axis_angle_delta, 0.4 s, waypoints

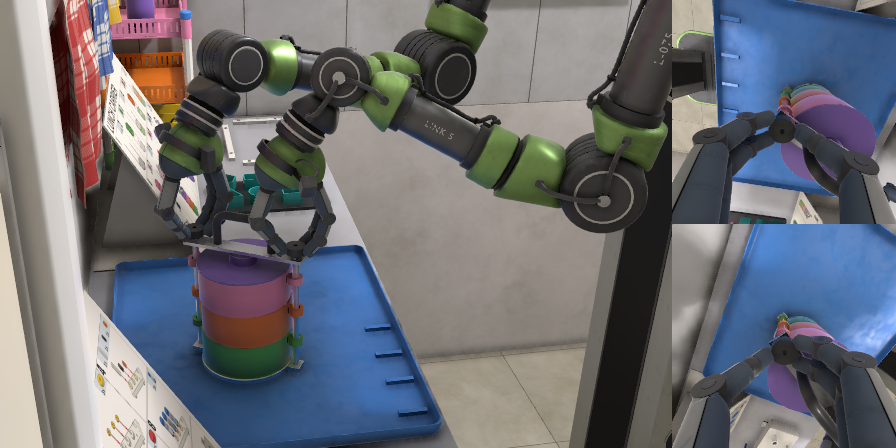R 633 2 206, 1 -6 -100, -85 -53 3, 16, tips 0 -18 145, 12 17 146, -12 14 146. L 505 73 206, -4 1 -100, 100 6 -4, 16, tips 0 17 144, 12 -17 146, -12 -15 146. Base. Camera 660 1103 761, -18 -87 -45, -98 19 2

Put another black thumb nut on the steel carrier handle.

right position: -0.1 -0.2 0.2; rotation: -0.75 0.48 0.45 0.3; gripper: 1.9; thumb: 0.0 -0.2 0.0; index: 0.0 0.2 0.0; middle: 0.0 0.1 0.0
left position: 0.1 0.2 0.2; rotation: 0.31 -0.33 0.89 0.2; gripper: 1.9; thumb: 0.0 0.2 0.0; index: 0.0 -0.2 0.0; middle: 0.0 -0.2 0.0
